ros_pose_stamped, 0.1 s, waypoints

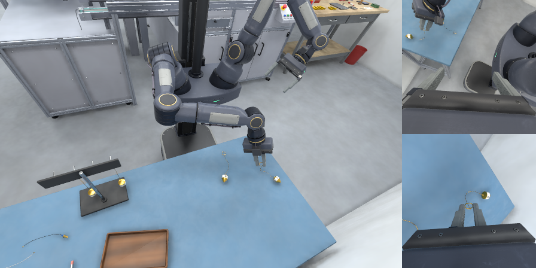R 589 112 63, 43 26 -87, 52 71 47, 19. L 289 292 243, 13 -67 -73, -93 -34 14, 110. Camera 869 -320 724, -57 27 -77, 30 95 10
right_pose: {position: {x: 0.5890, y: 0.1123, z: 0.0634}, orientation: {x: 0.320, y: 0.911, z: 0.201, w: 0.163}}
right_gripper: {position: 0.0186}
left_pose: {position: {x: 0.2894, y: 0.2924, z: 0.2429}, orientation: {x: 0.776, y: -0.513, z: 0.258, w: 0.260}}
left_gripper: {position: 0.1100}

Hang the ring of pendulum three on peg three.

right_pose: {position: {x: 0.5982, y: 0.1228, z: 0.0674}, orientation: {x: 0.444, y: 0.857, z: 0.217, w: 0.144}}
right_gripper: {position: 0.0106}
left_pose: {position: {x: 0.2893, y: 0.2916, z: 0.2433}, orientation: {x: 0.775, y: -0.514, z: 0.259, w: 0.259}}
